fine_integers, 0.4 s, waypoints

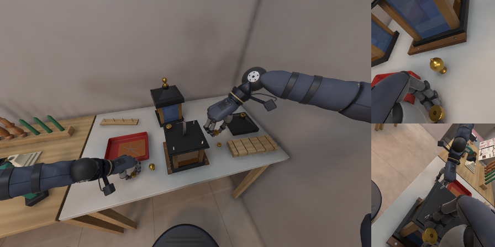R 464 -122 214, 0 0 -100, -32 95 0, 18, tips 15 31 124, 24 64 125, 6 64 125, -10 43 56, -22 42 51. L 379 242 15, 0 1 -100, -78 63 1, 18, tips 15 -30 124, 24 -63 125, 6 -63 124, -10 -41 58, -22 -41 52. Base. Head 0 45. Camera 132 0 589, 71 0 -70, 0 -100 0
46421,-12179,21440,5102,-30997,-53,1768,1487,3140,12380,2384,6410,12507,605,6407,12455,-973,4258,5583,-2187,4170,5108,37851,24230,1455,13481,-28369,-134,1790,1470,-2979,12356,2402,-6264,12488,573,-6274,12417,-987,-4085,5764,-2156,-4054,5215,0,0,0,9,7820

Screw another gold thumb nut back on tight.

45668,-10311,21442,14455,-27925,-67,268,1687,4750,11876,2230,5444,12213,557,5732,12174,-987,4234,5570,-2136,4138,5130,37850,24234,1467,13481,-28368,-129,290,1685,-4373,11955,2234,-5450,12204,567,-5757,12202,-981,-4228,5582,-2132,-4095,5167,12,-2,2,16,7830
